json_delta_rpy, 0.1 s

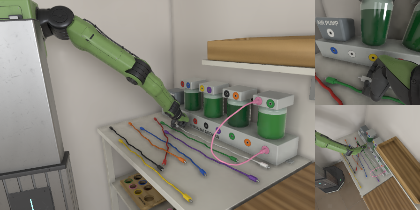R 246 -667 7, 49 16 -86, 29 -96 -1, 3, tips 18 33 108, 18 57 108, 7 44 63, -10 43 56. Base. Camera -954 -292 508, 94 -21 -28, -24 -97 -6

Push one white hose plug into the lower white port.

{"arm": {"position": {"x": 11.1, "y": 3.2, "z": -0.1}, "rotation": {"roll": -0.8, "pitch": -0.2, "yaw": 0.1}, "grip": 0.00}}
